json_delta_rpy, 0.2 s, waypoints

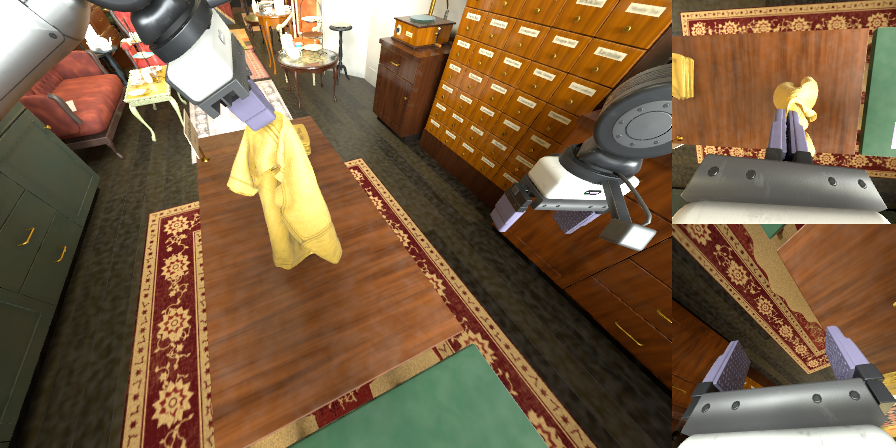R 477 -312 326, 0 0 -100, 0 100 0, 94. L 541 119 459, 28 -38 -88, -95 -27 -18, 2. Base. Head 2 52. Camera 235 3 609, 62 2 -79, 3 -100 0

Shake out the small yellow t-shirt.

{"right": {"position": {"x": 0.0, "y": -0.1, "z": 0.2}}, "left": {"position": {"x": -1.1, "y": 9.5, "z": 24.8}, "rotation": {"roll": -2.0, "pitch": -0.1, "yaw": -2.5}, "grip": 0.00}, "base": {"forward": 0.1, "left": 0.0, "turn_left": 0.0}}
